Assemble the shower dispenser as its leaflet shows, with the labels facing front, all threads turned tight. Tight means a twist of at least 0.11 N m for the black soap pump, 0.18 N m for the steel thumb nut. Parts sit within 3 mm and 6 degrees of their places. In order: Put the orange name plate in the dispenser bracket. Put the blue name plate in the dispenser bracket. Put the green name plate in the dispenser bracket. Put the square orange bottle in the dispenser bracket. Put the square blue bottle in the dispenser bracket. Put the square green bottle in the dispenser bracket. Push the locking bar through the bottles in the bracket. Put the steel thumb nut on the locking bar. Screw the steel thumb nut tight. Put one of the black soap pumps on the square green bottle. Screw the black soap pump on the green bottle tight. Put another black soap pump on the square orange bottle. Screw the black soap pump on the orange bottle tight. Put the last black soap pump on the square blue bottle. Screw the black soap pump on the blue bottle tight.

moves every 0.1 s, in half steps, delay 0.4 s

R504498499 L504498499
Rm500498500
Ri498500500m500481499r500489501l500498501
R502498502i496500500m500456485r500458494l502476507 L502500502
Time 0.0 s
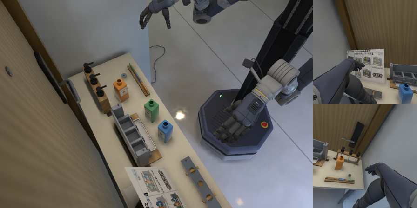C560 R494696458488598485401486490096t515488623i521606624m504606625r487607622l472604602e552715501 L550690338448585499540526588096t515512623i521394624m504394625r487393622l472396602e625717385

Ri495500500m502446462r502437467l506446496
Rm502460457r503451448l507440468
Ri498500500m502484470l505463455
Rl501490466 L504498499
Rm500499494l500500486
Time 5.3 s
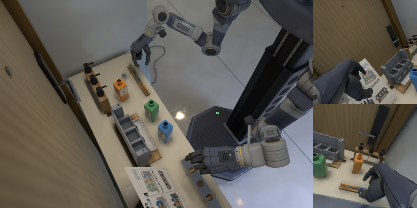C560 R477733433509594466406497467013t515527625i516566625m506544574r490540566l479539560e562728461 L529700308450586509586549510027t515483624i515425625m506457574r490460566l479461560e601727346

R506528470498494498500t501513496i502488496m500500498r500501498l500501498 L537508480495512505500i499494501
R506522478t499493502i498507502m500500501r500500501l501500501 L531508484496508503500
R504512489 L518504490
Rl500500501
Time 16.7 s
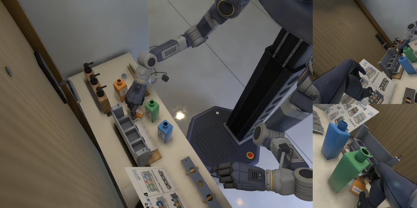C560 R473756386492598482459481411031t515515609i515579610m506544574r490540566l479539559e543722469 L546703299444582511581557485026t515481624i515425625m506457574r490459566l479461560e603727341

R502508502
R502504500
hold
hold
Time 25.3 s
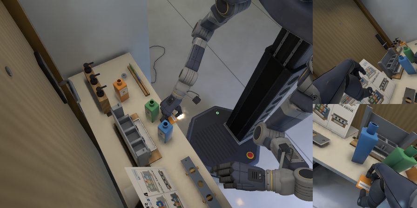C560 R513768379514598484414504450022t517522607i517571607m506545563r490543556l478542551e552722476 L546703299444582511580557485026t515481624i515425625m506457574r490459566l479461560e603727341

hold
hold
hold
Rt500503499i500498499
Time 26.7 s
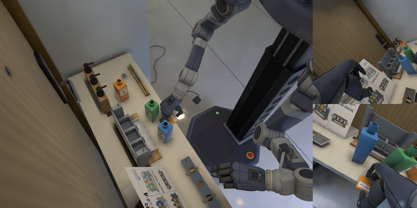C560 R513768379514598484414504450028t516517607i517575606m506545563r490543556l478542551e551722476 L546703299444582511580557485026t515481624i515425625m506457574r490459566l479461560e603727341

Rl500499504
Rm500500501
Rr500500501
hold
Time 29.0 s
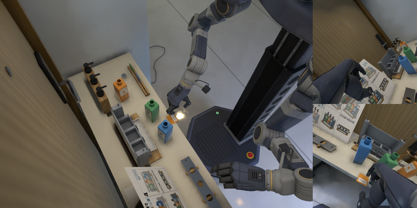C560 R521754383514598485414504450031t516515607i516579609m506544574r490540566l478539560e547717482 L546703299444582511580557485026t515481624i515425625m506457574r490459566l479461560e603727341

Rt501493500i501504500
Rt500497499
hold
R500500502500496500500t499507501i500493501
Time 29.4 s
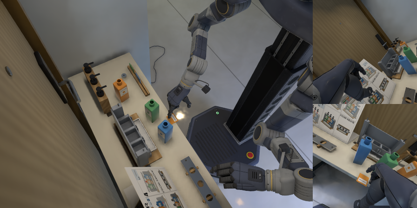C560 R521754383514598485414504450066t514492624i515603624m506544574r490540566l478539560e547717482 L546703299444582511580557485026t515481624i515425625m506457574r490459566l479461560e603727341

R502502502503488495500t500516501i500488501
R502502502508478490500t500516501i500489500
R502504502512470489500t500512500i500493499
R502504500514464487500t500513500i500491499
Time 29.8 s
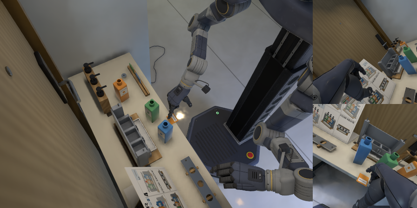C560 R521754383514598485414504449071t515488623i515604624m506544574r490540566l478539560e547717482 L546703299444582511580557485026t515481624i515425625m506457574r490459566l479461560e603727341

R502504500516460487500t500514500i500488500
R502504500518456486500t500512500i500488500
R504506497520454488500t500510500i500488500
R504506497520456490500t500508500i500488500
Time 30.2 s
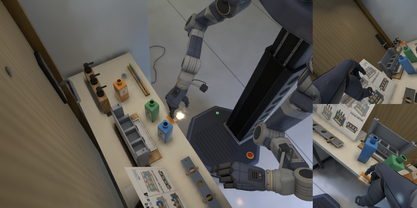C560 R521755384522597495425514435045t515506624i515589626m506544574r490540566l478539560e543717481 L546703299444582511580557485026t515481624i515425625m506457574r490459566l479461560e603727341

R504506497521456492500t500501500i500499500
R505506497523456491500t500503499i500495499m500500499r500500499l501500499
R505506497523454493500t500504500i499496500m500500501r500500501l501500500
R506506499522454498500t500503499i500495499m500499500r499500500
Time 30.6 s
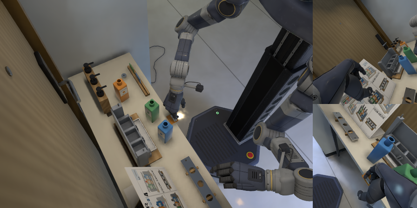C560 R522756384530594518452531418022t515521625i516573626m506544574r490540566l478539560e531715474 L546703299444582511581557485026t515481624i515425625m506457574r490459566l479461560e603727341

R508506498522456500500t500499500i499500500m500500501r500500501
R508506498525456501500t500501500i500498500e457466437
R508506498525456503500t500506499i500494499m500500498r500500498l500501498e462468434
R508508500524456506500t500499500i500501500m500501500r500500499l500501500e473474436
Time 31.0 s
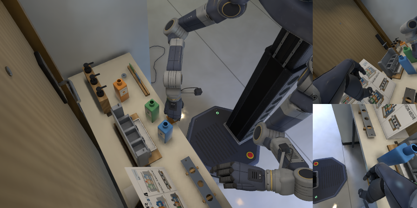C560 R522757384525587543484548414015t515526624i515568625m506543574r490540566l479539559e518709464 L546703299444582511581557485026t515481624i515425625m506457574r490459566l479461560e603727341

R508508500522456506500t500503500i500497500m500500499e481478436
R508508500522456508500t500498501i500502501m500500501r500500501l500500501e488478437
R511508502522454510500
R509508502521454512500
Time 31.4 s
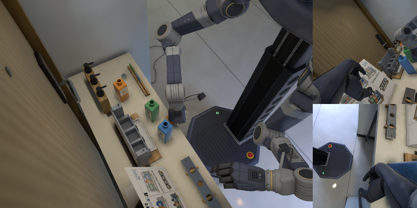C560 R523759385505577564511563423010t515529624i515564625m506543573r490540565l479539559e508702450 L546703299444582511581557485026t515481624i515425625m506457574r490459566l479461560e603727341

R509510502519456515500
R509508504517456515500
R509508504517454515500
R509510504516456517500
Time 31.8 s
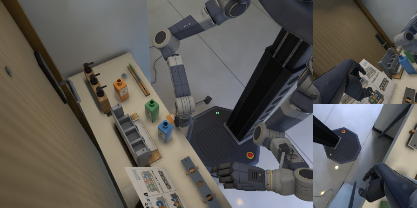C560 R523760385477564573530576442012t515527624i515566626m506543574r490540566l479539559e505698436 L546703298444582511581557485026t515481624i515425625m506457574r490459566l479461560e603727341

R509510506514456520500e511488453
R507510507513454522500
R505508507513454522500
R507510507510456520500
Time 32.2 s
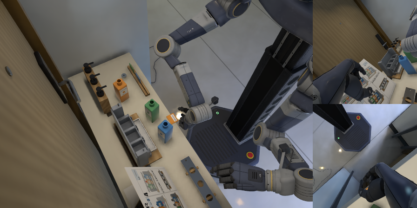C560 R524761385450552569536585462012t515527624i515566626m506543574r490540566l479539560e507695425 L546703298444582511580557485026t515481624i515425625m506457574r490459566l479461560e603727341

R505510507506456521500
R504510507505456524500
R501508506505456524500
R501508506502460522500
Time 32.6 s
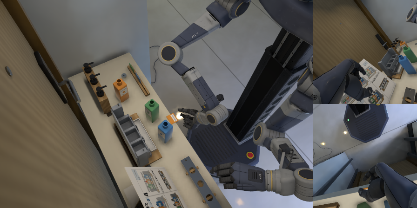C560 R524763385419533549530594486012t515527624i515566626m506543574r490540566l479539560e510693416 L546703298444582511580557485026t515481624i515425625m506457574r490459566l479461560e603727341

R501506506500464518500e514496477
R501506506499468516500
R499504504499472515500
R498504502500478512500
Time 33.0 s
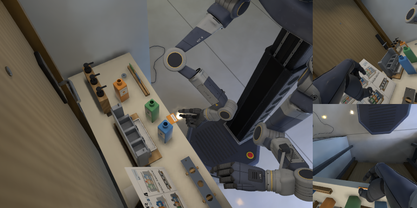C560 R524765385403516520516599498012t515527624i515566626m506543574r490540566l479539560e513694409 L546703298444582511580557485026t515481624i515425625m506457574r490459566l479461560e603727341

R498504502500482510500
R498502502499486506500
R500502502498494502500
R500500502
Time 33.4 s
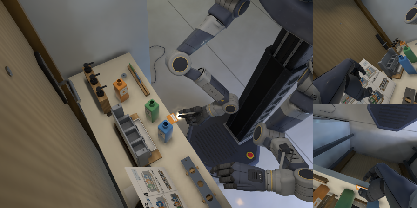C560 R524766385400504497504600500012t515527624i515566626m506543574r490540566l479539560e516693405 L546703298444582511580557485026t515481624i515425625m506457574r490459566l479461560e603727341

hold
hold
hold
hold
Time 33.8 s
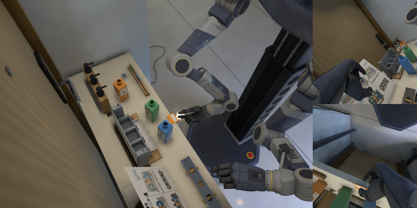C560 R523766384401500489500600500012t515527624i515566626m506543574r490540566l479539560e517693404 L546703298444582511580557485026t515481624i515425625m506457574r490459566l479461560e603727341

R501500504
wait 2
R500500502
R498500500
R493498497
R491496496
R491498496
R491500496
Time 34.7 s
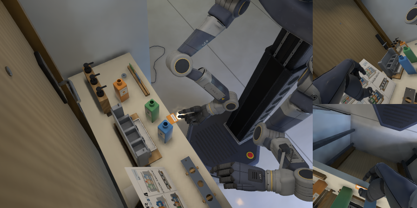C560 R523766385401500490500600500012t515527624i515566626m506543574r490540566l479539560e517693404 L546703298444582511580557485026t515481624i515425625m506457574r490459566l479461560e603727341

R489498496500500502500
R489498496
R491500496
R491500496
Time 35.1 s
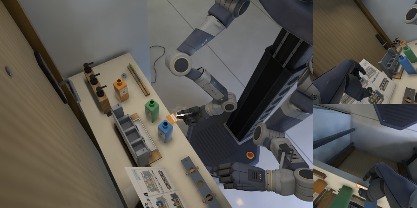C560 R521766383401500490500600500012t515527624i515566626m506543574r490540566l479539560e516693404 L546703298444582511580557485026t515481624i515425625m506457574r490459566l479461560e603727341

R491498498
R496498499
hold
hold
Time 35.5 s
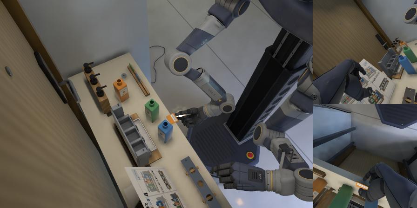C560 R519766382401499490499600500012t515527624i515566626m506543574r490540566l479539560e516692404 L546703298444582511580557485026t515481624i515425625m506457574r490459566l479461560e603727341

R500500502
Rt500504500i500496500
Rt500506500i500495500
Ri500494500
Rt500505500i501494500
Rt500504500i501494500
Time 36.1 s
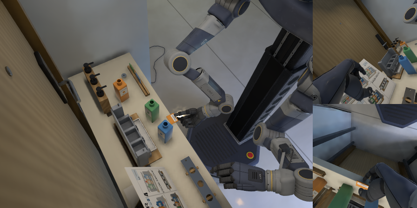C560 R518766381401499490499600500012t515527624i515566626m506543574r490540566l479539560e515691405 L546703298444582511580557485026t515481624i515425625m506457574r490459566l479461560e603727341

Rt500504500i501494500
Rt500505500i501494500
Rt500505500i501495499
Rt500505500i500496499
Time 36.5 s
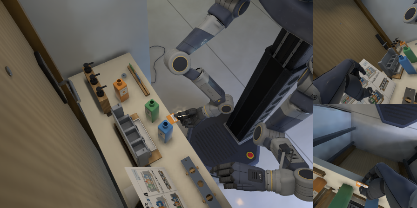C560 R518766381401499490499600500003t515533624i516559626m506543574r490540566l479539560e515691405 L546703298444582511580557485026t515481624i515425625m506457574r490459566l479461560e603727341

Rt501507497i501492497
Rt501514494i502484494m500500497r500500497l500500498
Rt502521490i504476489
Ri504478490m500500497r500500497l501500497
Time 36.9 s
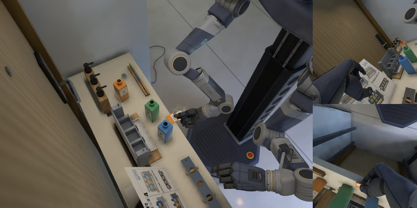C560 R518766381401499490499600500000t515538625i517554626m506543574r490540566l479539560e515691405 L546703298444582511580557485026t515481624i515425625m506457574r490459566l479461560e603727341

R500496502m500500497r500500497
R500482502t503520492m500500497l501501498
R500466502500502498500m500500497r500500497l500500498
R502456500501508496500
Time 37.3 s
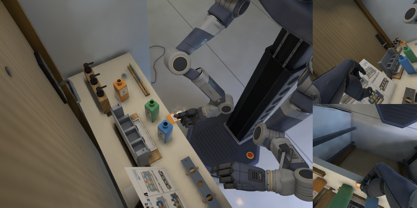C560 R518766381401499490499600500000t515539624i517552626m506543572r490540564l478539558e515691405 L546703298444582511580557485026t515481624i515425625m506457574r490459566l479461560e603727341

R502452500502516491500m500500497r500501497l500500498e482472502
R501454496501528485500
R500458492502538479500m500500497r500501498l500501498
R498460492502544477500
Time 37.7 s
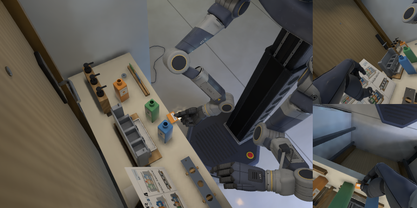C560 R518762381400500490500600500000t515540624i517552626m506544568r490540561l479540555e514689405 L546703298444582511580557485026t515481624i515425625m506457574r490459566l479461560e603727341

R498460490500544478500
R496462491497544476500m500501499r499501499l500501499e483484516
R494460489495546476500e479466508
R491460487493546477500e476448505
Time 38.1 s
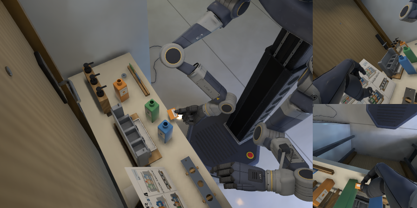C560 R518753381401511509511599500000t515540624i517552626m506544565r490541558l479540553e509684407 L546703298444582511580557485026t515481624i515425625m506457574r490459566l479461560e603727341

R489462486491544477500m500501499r500501499l500500499e478454511
R487462486489544478500
R485464487487544478500
R481466487488546480500
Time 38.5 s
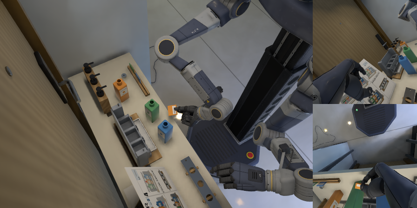C560 R517745380413529541528596492000t515540624i517552626m506544563r490542557l478541552e505680410 L546703298444582511580557485026t515481624i515425625m506457574r490459566l479461560e603727341

R479466488486546480500
R477468486484544481500
R475470485482544483500e486496533
R473474485481544485500e487496535
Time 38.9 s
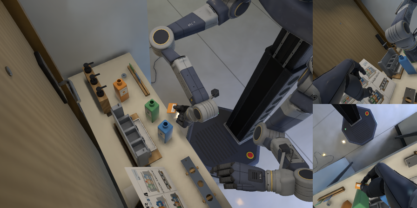C560 R516738377438546563538588474000t515540624i517552626m506545562r490543556l478542551e501674415 L546703298444582511580557485026t515481624i515425625m506457574r490459566l479461560e603727341

R471478485479544488500e489500535
R469482486479544488500
R469484486477544488500
R467486486476544493500
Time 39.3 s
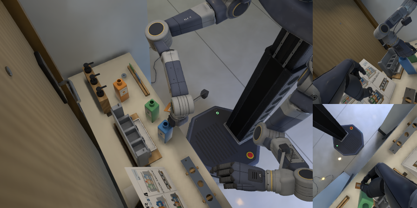C560 R512731374469561573538578450000t515540624i517552626m506545562r490543556l478542551e498674422 L546703298444582511580557485026t515481624i515425625m506457574r490459566l479461560e603727341

R467488488476544494500
R467492488476544494500
R467496488475544497500
R467498488475544499500
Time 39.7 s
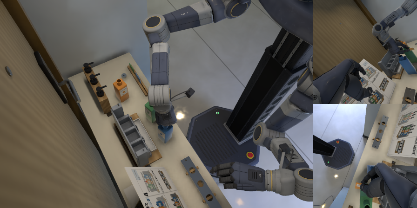C560 R506728370500574567524565428000t515540624i517552626m506545562r490543556l478542551e495675431 L546703298444582511580557485026t515481624i515425625m506457574r490459566l479461560e603727341

R467500490476546501500
R467502490474546503500t504520492
R469504490474544505500
R472506491477544507500
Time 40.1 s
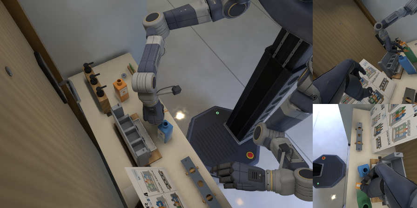C560 R499726366522584549499550413000t515540624i517552626m506545562r490543556l478541551e495679440 L546703298444582511580557485026t515481624i515425625m506457574r490459566l479461560e603727341

R472508491477544509500
R472510491478544511500
R474510491478544513500
R476512493478544514500
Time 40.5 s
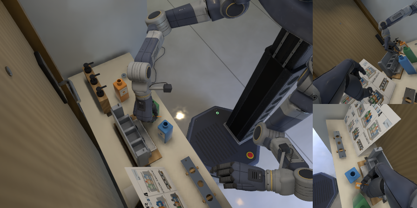C560 R492727363533592522468533411000t515540624i517552626m506545562r490543556l478542551e498686450 L546703299444582511580557485026t515481624i515425625m506457574r490459566l479461560e603727341

R478512492480542514500e526532517
R480510492484538513500
R482510493486534513500
R486510493488528513500
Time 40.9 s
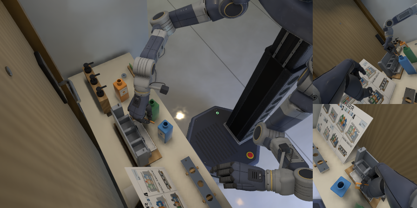C560 R485730359529596495438515423000t515540624i517552626m506545562r490543556l478542551e503694457 L546703299444582511581557485026t515481624i515425625m506457574r490459566l479461560e603727341

R489508494492524512500
R491508496494520509500
R491508496495516507500
hold
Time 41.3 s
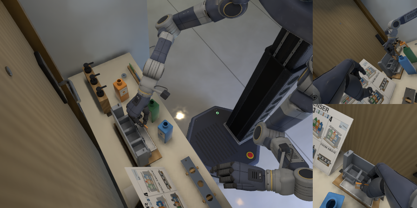C560 R480732357515596476417499444000t515540624i517552626m506545562r490543556l478542551e509701460 L546703299444582511580557485026t515481624i515425625m506457574r490459566l479461560e603727341

hold
hold
R502500502
R500504500498508500500
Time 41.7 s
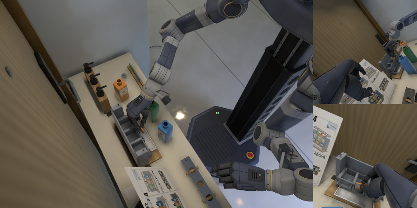C560 R477734355505595470410491457000t515540624i517552626m506545562r490543556l478542551e513706458 L546703299444582511580557485026t515481624i515425625m506457574r490459566l479461560e603727341

R500508500498514498500
R500510500497516496500
R500510498498514498500
R498510498498508500500t505520492e501502494
R498508498
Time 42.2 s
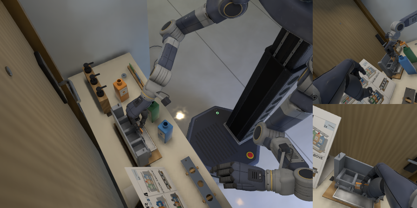C560 R476735355503595469409490460000t515540624i517552626m506545562r490543556l478542551e514707458 L546703299444582511580557485026t515481624i515425625m506457574r490459566l479461560e603727341

R498508500
R502508500
R504506499
R504504499
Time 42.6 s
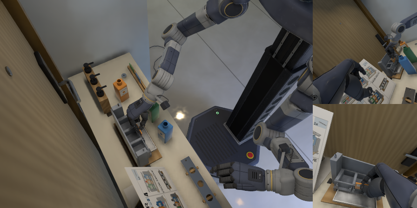C560 R476737354502594467405491469000t516540624i517552626m506545562r490543556l478542551e515709456 L546703298444582511580557485026t515481624i515425625m506457574r490459566l479461560e603727341

R504502499
R502502500
R502504502498500498500
R501508504495500497500
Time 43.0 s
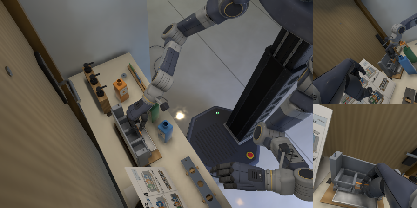C560 R476739354501594467405491469000t516539624i517552626m506545562r490543556l478542551e516709456 L546703299444582511580557485026t515481624i515425625m506457574r490459566l479461560e603727341

R499510506493500495500
R497508507488500492500
R498508509486500493500
R500508508489500496500
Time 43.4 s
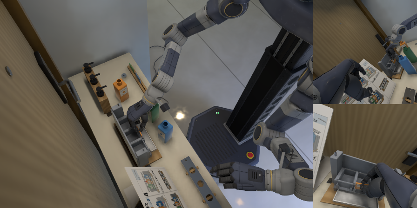C560 R476740354502594466405491469000t516540624i517552626m506545562r490543556l478542551e516709456 L546703298444582511580557485026t515481624i515425625m506457574r490459566l479461560e603727341

R501504504493500497500
hold
hold
hold
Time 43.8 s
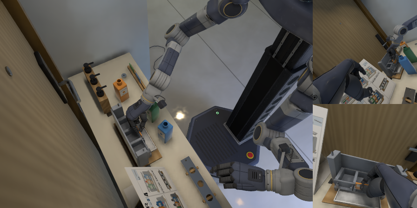C560 R475742355506591459405493470000t516540624i517552626m506545562r490543556l478542551e519712459 L546703299444582511580557485026t515481624i515425625m506457574r490459566l479461560e603727341

hold
hold
hold
hold
Rt503513495i502486494
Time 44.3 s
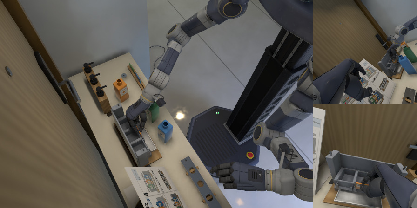C560 R475742355507590457405493470000t516540624i517552626m506545562r490543556l478542551e521713460 L546703299444582511580557485026t515481624i515425625m506457574r490459566l479461560e603727341

Rt500503499i500497499
Rt500499500i500501500
Rt500498500i499502500
Rt501497500i500503500
Rt500495500i499506500m500500501r500500501l500500501
R502500502t500493500i499508499m500499505r500500503l501499504
Rt500496500m500498507r500499504l501499503
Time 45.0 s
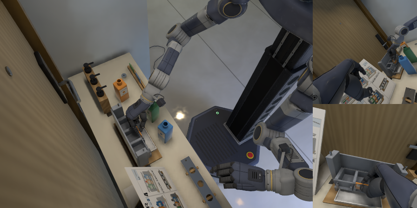C560 R475742355507590457405493470000t515538624i517553626m506545562r490543556l478542551e521713460 L546703299444582511580557485026t515481624i515425625m506457574r490459566l479461560e603727341

Rt500498500m500499508r500498506l501498505
Rr500499504l500500503
Rm500499503r500501503l500500503
Rm500500502r500500502l500500502
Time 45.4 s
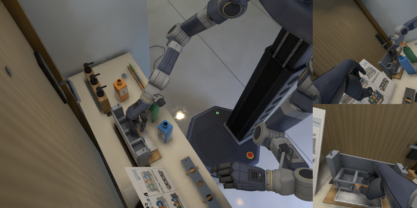C560 R475742355507590457405493470004t515533624i516559626m506545564r490542557l478541552e521713460 L546703299444582511580557485026t515481624i515425625m506457574r490459566l479461560e603727341

Rm500500502r500500502
hold
Rr500500502l501500501
R502492502r500499501
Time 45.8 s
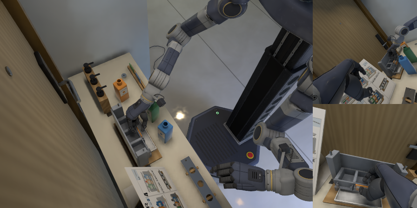C560 R475743355507590457405493470007t516531624i516563625m507543572r490542563l478540557e521713460 L546703299444582511580557485026t515481624i515425625m506457574r490459566l479461560e603727341

R502472502r500499501e484488499
R500456510502500502500l500499501e476480505
R493456538511498502500
R489466567517496505500
R487478588526494507500
R488486596533494510500e489470549
